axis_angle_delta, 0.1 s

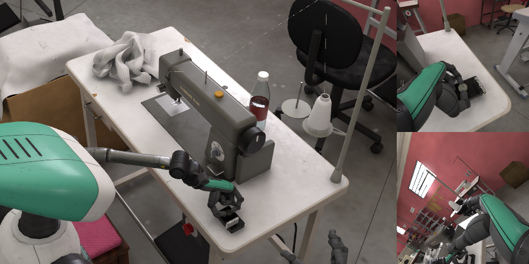R 543 -265 312, 20 98 1, 98 -20 8, 96, tips 15 -12 123, 21 106 124, 4 106 125, -13 107 122, -28 104 102. L 600 67 22, -5 -52 -86, -100 9 0, 7, tips 18 -32 106, 19 -63 107, 6 -45 63, -10 -43 56, -22 -42 51. Camera -93 -698 1315, 43 58 -69, 82 -57 4

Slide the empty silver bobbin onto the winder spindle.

right position: 0.0 0.0 0.0
left position: 0.0 0.0 -0.4; gripper: 0.0; thumb: 0.1 -1.1 -0.5; index: 0.1 1.0 -0.5; middle: 0.0 0.0 0.0; ring: 0.0 0.1 0.0; little: 0.1 0.0 0.0
